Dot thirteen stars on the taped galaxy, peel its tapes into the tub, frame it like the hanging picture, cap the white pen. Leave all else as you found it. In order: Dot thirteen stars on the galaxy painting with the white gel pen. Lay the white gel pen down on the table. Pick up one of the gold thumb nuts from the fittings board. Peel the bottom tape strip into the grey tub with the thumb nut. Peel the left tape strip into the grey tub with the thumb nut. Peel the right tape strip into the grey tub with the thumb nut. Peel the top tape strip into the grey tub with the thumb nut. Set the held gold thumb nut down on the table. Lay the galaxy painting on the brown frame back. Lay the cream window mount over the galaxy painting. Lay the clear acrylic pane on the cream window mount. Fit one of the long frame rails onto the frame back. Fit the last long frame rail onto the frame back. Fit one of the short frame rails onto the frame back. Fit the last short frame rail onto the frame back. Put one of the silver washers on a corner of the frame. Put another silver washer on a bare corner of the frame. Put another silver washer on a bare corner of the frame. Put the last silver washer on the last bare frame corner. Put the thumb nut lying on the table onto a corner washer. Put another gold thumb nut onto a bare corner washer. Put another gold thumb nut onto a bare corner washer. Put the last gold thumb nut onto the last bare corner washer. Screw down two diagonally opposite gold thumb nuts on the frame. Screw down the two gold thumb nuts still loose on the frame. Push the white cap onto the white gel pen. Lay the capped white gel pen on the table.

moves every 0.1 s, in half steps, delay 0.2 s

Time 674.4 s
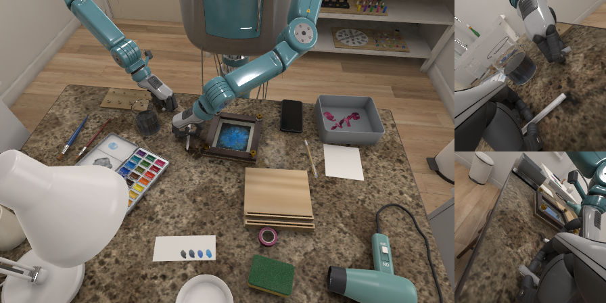C553 R446668425500600500584500446001t518534606i519556607m506544569e380577473 L468668393499600500600501504000t518464606i519446607m506456569e549605431

Rm500500497
hold
R500496500 L500496500
R500490500 L500490500
R501484498 L500482500
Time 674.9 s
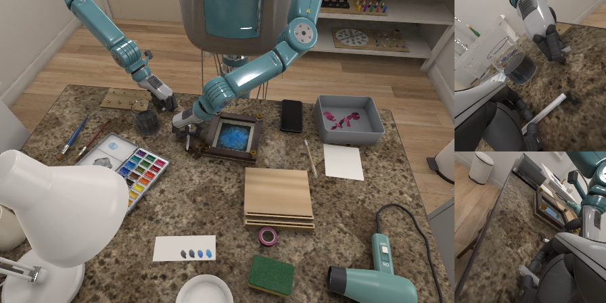C553 R446668426500600500584500446000t517534606i519556607m506544565e380577474 L468668393500600500600500504000t518464606i519446608m507456565e549605431

R501474498 L500476500
R500462500 L500470500
R502444501 L500462500500502500500i500504498m500499499e513480484
R504420500e487462520 L504448500
R506404502e488456523 L509438504501504503500
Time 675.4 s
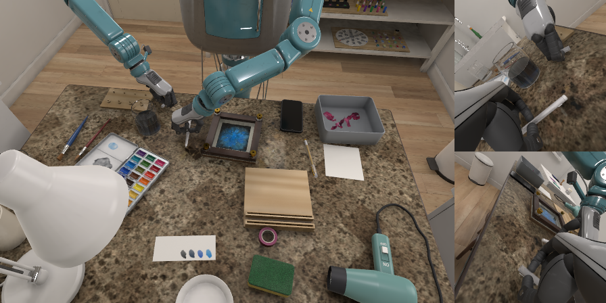C553 R446661425500600500584500445000t517535606i519556607m506544564e378573476 L468662393500600500600500504000t518464606i519446608m507456565e552603429

R508398498500498500500e488456523 L518436509502506508500
R507402485499494497500 L527442513501508513500
R507416459499486494500 L533452515500510514500
R509436432498480492500 L535460516502512516500
R508464407495472490500 L537464517502512516500
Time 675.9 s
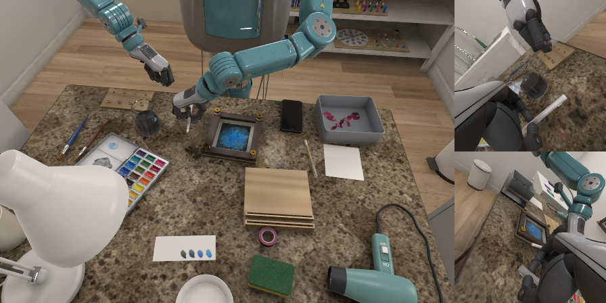C553 R448636423502600499585498448000t517535606i519556607m506544564e376563479 L472646395493600500600507498000t518464606i519446608m507455564e564600426

R507486393494468487500 L535466516502510516500
R509498387495468485500 L527474513501508513500
R517502389495468485500 L519482508502508508500
R531510394494472487500e580538409 L509492504
R545516405492478490500e589532415
